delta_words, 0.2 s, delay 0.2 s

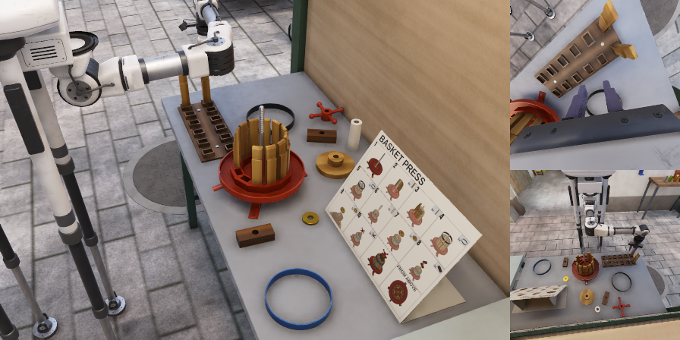R -172 828 1576, -1 100 0, 6 0 100, 30. Base. Camera 1798, -1 64 77, 100 1 0

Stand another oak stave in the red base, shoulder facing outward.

R left 22 down 9 away 77 ccw 20
